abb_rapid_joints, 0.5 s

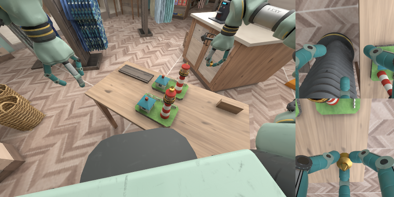R joints 116 54 -113 71 -114 115 -131, 539 -453 1020, 0 0 -100, 30 -95 0, 18, tips 0 -18 145, 14 8 145, -16 8 145. L joints 111 44 -86 107 -118 131 1, 445 221 1078, 0 1 -100, 96 -27 -1, 68, tips 0 42 147, 37 -21 147, -37 -21 147. Torso joints 312. Base. Camera 100 -14 1340, 61 -10 -79, -17 -99 0
T_ROB_R: MoveAbsJ [116.4,53.7,-112.8,71.1,-113.6,115.1,-130.8], vmax, fine, tool0;
T_ROB_R: g_MoveTo 18.5;
T_ROB_R: Set_thumb [0.0,-17.5,145.5];
T_ROB_R: Set_index [14.0,8.2,144.7];
T_ROB_R: Set_middle [-15.8,8.4,145.3];
T_ROB_L: MoveAbsJ [111.2,44.4,-85.6,106.6,-117.7,131.3,1.5], vmax, fine, tool0;
T_ROB_L: g_MoveTo 68.2;
T_ROB_L: Set_thumb [0.0,42.2,146.6];
T_ROB_L: Set_index [36.6,-20.5,146.9];
T_ROB_L: Set_middle [-36.6,-20.8,146.8];
Set_torso [312.3];
Set_base [0.0,0.0,0.0];

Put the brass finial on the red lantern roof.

T_ROB_R: MoveAbsJ [115.1,43.2,-109.7,71.5,-110.5,115.1,-130.0], vmax, fine, tool0;
T_ROB_R: g_MoveTo 3.6;
T_ROB_R: Set_thumb [0.0,-7.0,140.3];
T_ROB_R: Set_index [1.8,2.0,138.5];
T_ROB_R: Set_middle [-2.2,-0.3,137.9];
T_ROB_L: MoveAbsJ [111.2,44.4,-85.5,106.7,-117.7,131.3,1.6], vmax, fine, tool0;
T_ROB_L: g_MoveTo 68.1;
T_ROB_L: Set_thumb [0.0,42.3,146.7];
T_ROB_L: Set_index [36.6,-20.4,147.0];
T_ROB_L: Set_middle [-36.5,-20.8,146.9];
Set_base [0.1,0.1,0.0];
